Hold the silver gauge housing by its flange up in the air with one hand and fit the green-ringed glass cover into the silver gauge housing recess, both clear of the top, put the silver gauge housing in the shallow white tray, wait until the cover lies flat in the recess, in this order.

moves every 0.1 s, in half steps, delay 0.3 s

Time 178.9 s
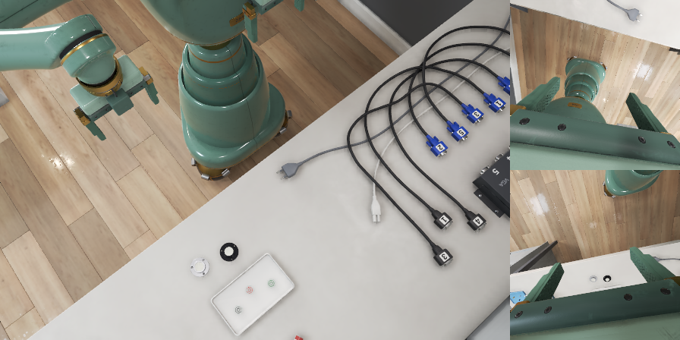C569 R434679344500600499578500562110e367645363 L506674393500600500422500438110e560615442

hold
R500504500 L500504500e496496502
R500518500e503528495 L500518500e495498504
R500534500e506550492 L500534500e493508503
R501548498e506560492 L501548498e496520499
R499554497e502560494 L503554499e498528496
R500554500e501556496 L502554501e501530496
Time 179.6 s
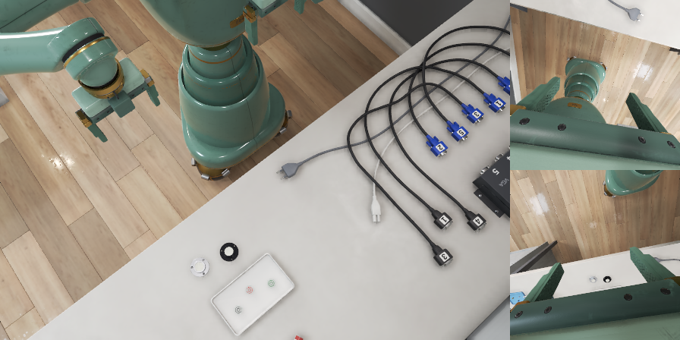C569 R434681344500600499578500562110e367648363 L506676393500600500422500438110e559615442

R499546502e502552497 L499548502e501530496
R499540502e502548497 L499540502e501528496
R499534502e502544497 L499534502e499524497
R498524503e503540495 L499524502e497518501
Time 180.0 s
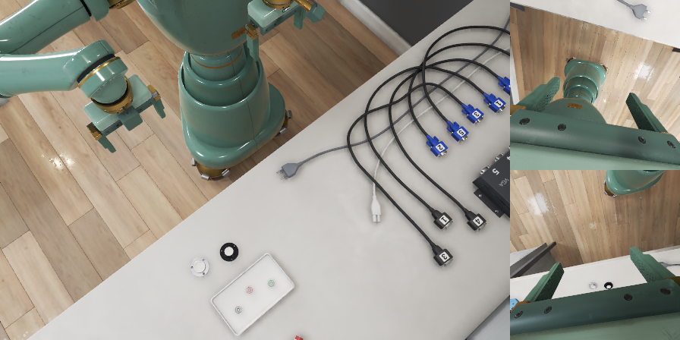C569 R435694343500600499578500562110e368661362 L506689393500600500422500438110e559620442

R498508503499500502500e503520495 L498508503e495508507
Le497498505
hold
hold
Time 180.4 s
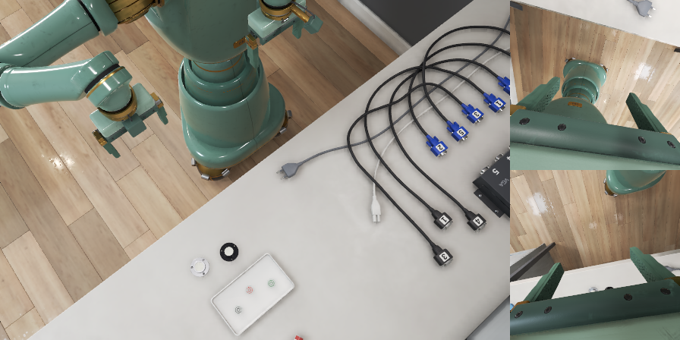C569 R434701344500600499578500562110e368671361 L506696393500600500422500438110e558625441

hold
R509504501505508496486
R519506501512516494473
R533508498518526491500
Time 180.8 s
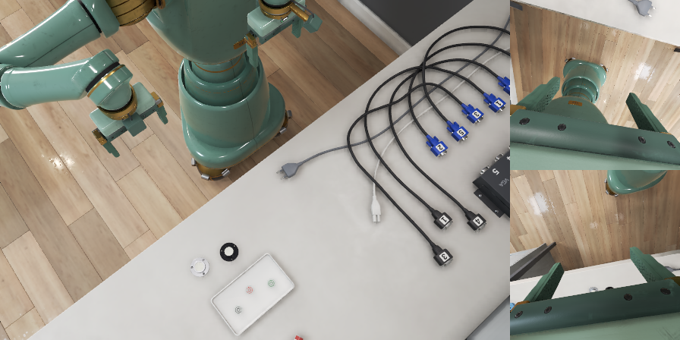C569 R434700344500600499578501563110e369672360 L506696394500600500422500438110e558625442

R547512499522534489487
R561514496527544485500
R570516490530550482486
R576516482530552482500
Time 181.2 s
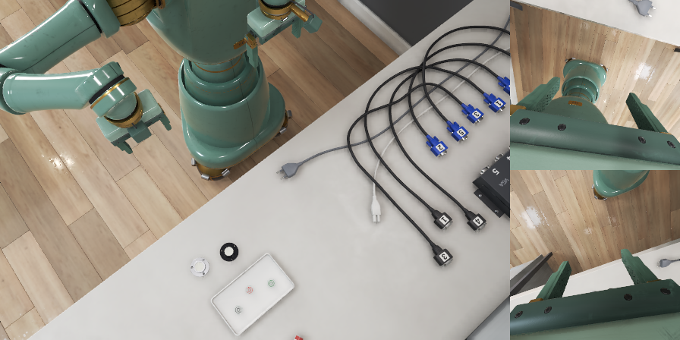C569 R440702343506599509586491550071e370671359 L506696394500600500422500438110e558625441

R580516475530552482487
R585518469530552482500
R584518463530554482486
R584516456530554482500
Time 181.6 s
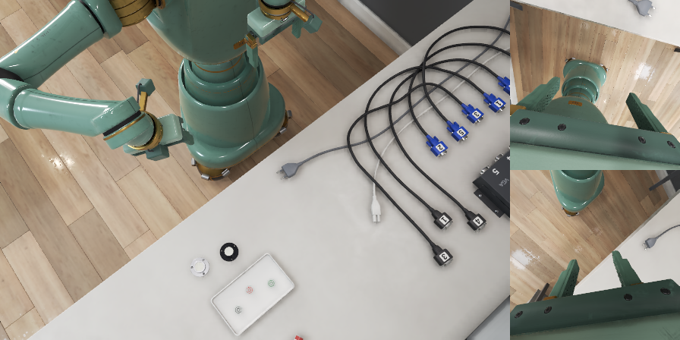C569 R455706340524594525595473512044e375669354 L506696393501600500422500438110e558625441

R583516451530554482500
R582520442530554482500e534502480
R579522436527556482500e536502479
R574522429526556484500
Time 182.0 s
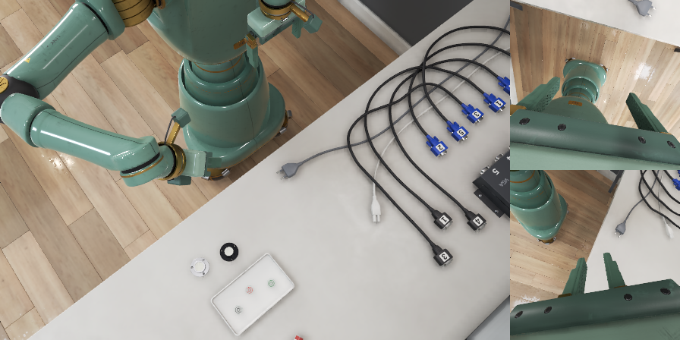C569 R474710331547582532587463467029e383669349 L506696393501600500422500438110e558625441

R567522425527556482500
R562524419527558482500
R555528414526558484500
R549530412524558483500e534544487
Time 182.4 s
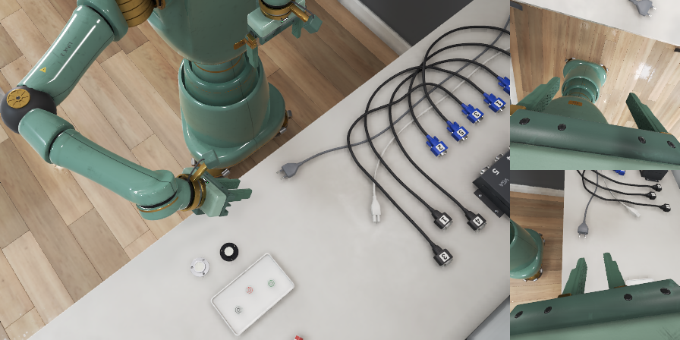C569 R490715317568569525561466429029e391670344 L506696393500600500422500438110e558625441

R540532411523556484500e526556494
R527540409523558484500e524556497
R518544410521558483500e526554498
R507544420517552485500e522544500
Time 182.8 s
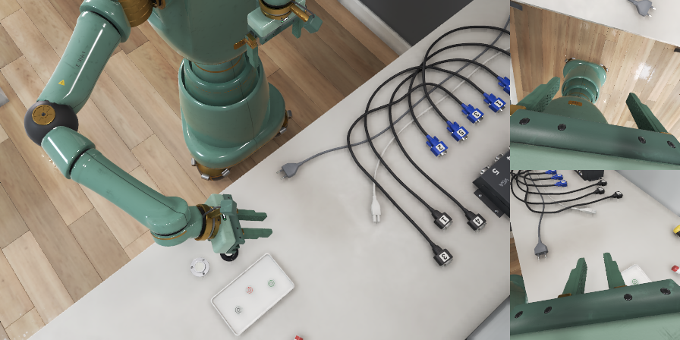C569 R502721298582557506523478405029e399676340 L506696393500600500422500438110e558625441

R501542432515544489500e519536501
R495538448511536491500e513530502
R493534461507528493500e509524504
R494522474503520495500
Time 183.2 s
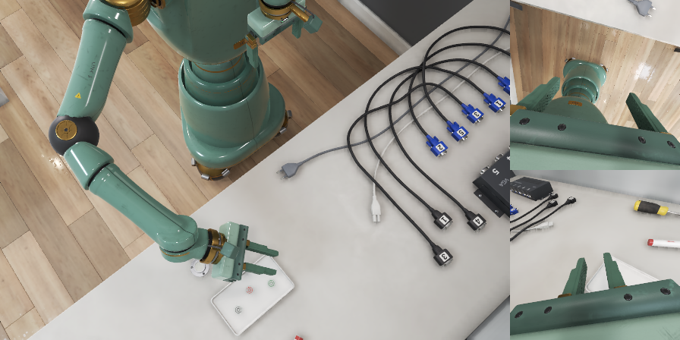C569 R505731280586548482483493402029e405687339 L506696393500600500422500438110e558625441

R496514485502512497500
R497508493501506498500
hold
hold
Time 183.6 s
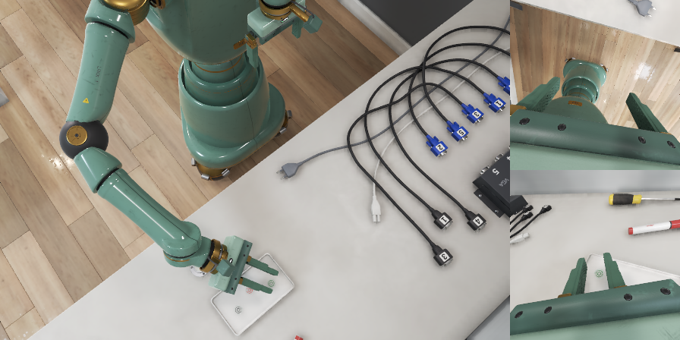C569 R503737273583546469465500406029e408693340 L506696393500600500422500438110e558625441

hold
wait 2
R499496502
hold
R501498503
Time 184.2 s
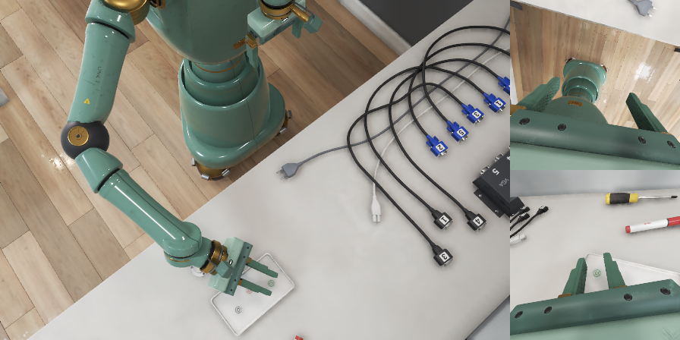C569 R503738272583545468464500407029e408693340 L506696393500600500422500438110e558625441

hold
hold
R503508502
R505520503
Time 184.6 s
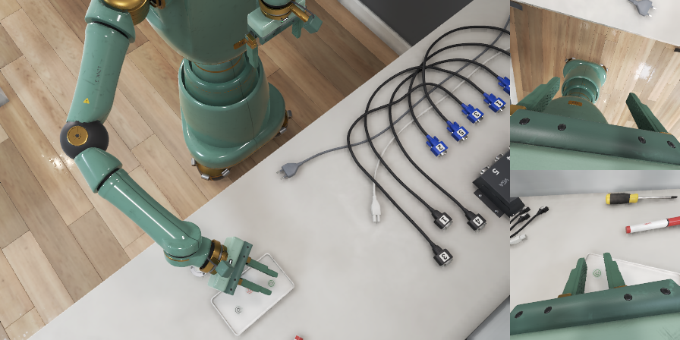C569 R503738272583545468464500407029e408693340 L506696393500600500422500438110e558625441

R502524504
R501524503
R500518500
R500514500
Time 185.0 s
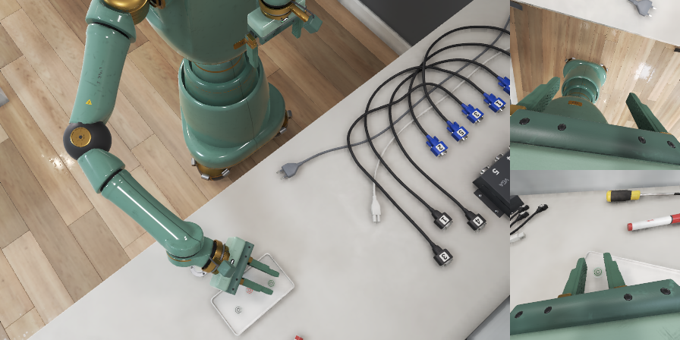C569 R504741273583545468464500407029e409695340 L506696393500600500422500438110e558625441

R500508500
hold
R499500502
hold
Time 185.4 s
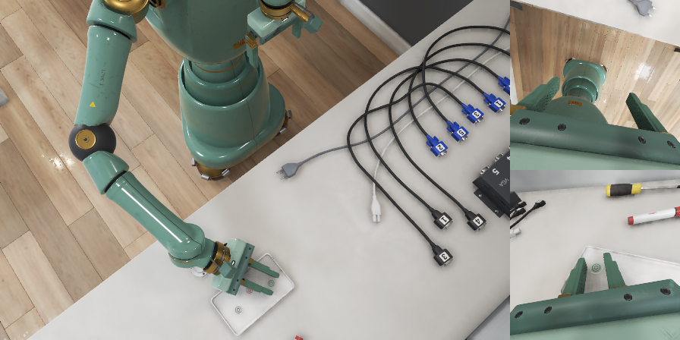C569 R504745273583545468464500407029e410698341 L506696393500600500422500438110e558625441

hold
R499498502500500500497
hold
R500498500500500500497
hold
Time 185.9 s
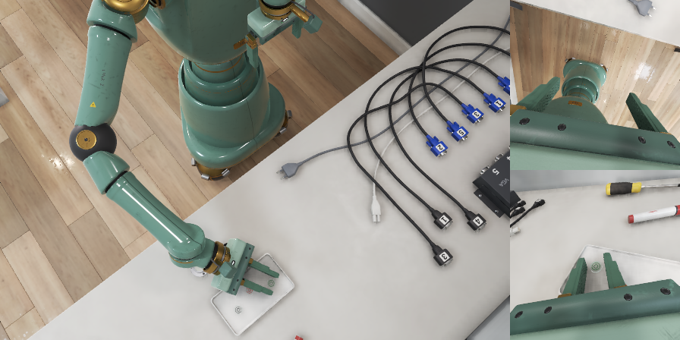C569 R504745273583545468464500407027e410698341 L506696393500600500422500438110e558625441

R500498500500500500497
hold
R499500502500500500497
hold
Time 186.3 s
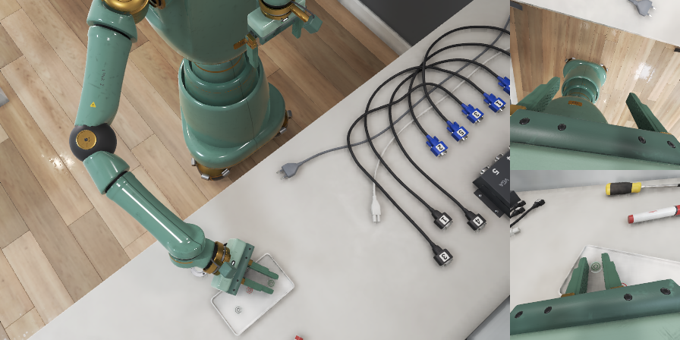C569 R504745273583545468464500407020e410698341 L506696393500600500422500438110e558625441

R501498503
R501492503
R503482507
R508472520
R514464539500498500500
R523464565500488500500
